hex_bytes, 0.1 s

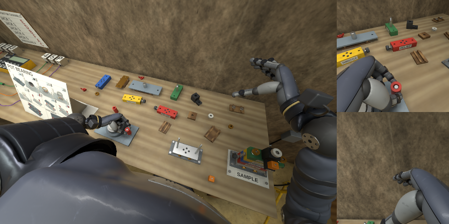R 235 264 292, -53 53 66, 50 -43 75, 96, tips 15 -12 123, 21 106 124, 4 106 125, -13 107 122, -28 104 102. L -214 596 275, 51 82 -25, -44 0 -90, 11, tips 15 -27 124, 16 -60 126, 7 -45 63, -10 -42 56, -22 -42 51. Base. Camera 677, 0 84 54, 100 0 0

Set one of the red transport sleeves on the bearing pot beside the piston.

8008008008008008000008008008008008008008008008008008008008008008007D5809849800800800FFF800800800800800800800800800800800800800800800800800800
